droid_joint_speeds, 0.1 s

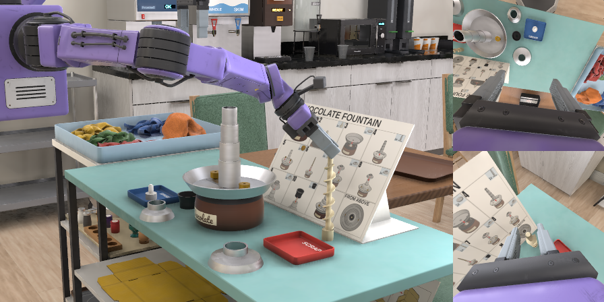R joints 91 69 74 93 -118 -69 -81, 625 -492 218, 57 -42 -71, -60 -80 0, 36. L joints 144 -10 35 60 19 -102 67, 535 -11 462, 0 0 -100, 0 100 0, 94. Torso joints 824. Base. Camera -310 -1543 537, 51 83 -23, 85 -53 0

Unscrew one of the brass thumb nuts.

[0.22, 0.26, 0.05, 0.56, 0.18, -0.47, 0.18, 0.61, 0.00, 0.00, 0.00, 0.00, 0.00, 0.00, 0.00, 0.00, 0.000, 0.000, 0.000, 0.00]
